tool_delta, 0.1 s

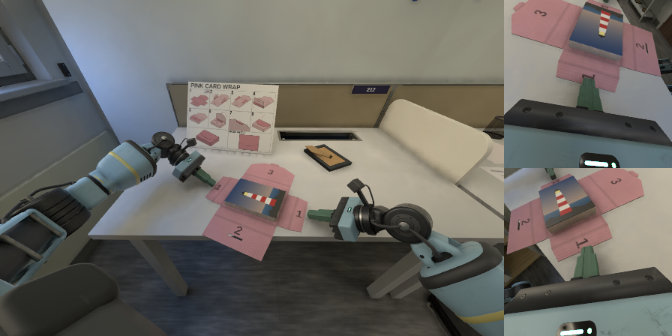R 179 412 306, -66 56 50, 61 0 79, 0. L -145 412 444, 77 58 -28, -34 0 -94, 0. Base. Camera 1179, 0 61 79, 100 0 0

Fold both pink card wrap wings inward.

R497499503500500500501 L497500502500500500500 B500500500
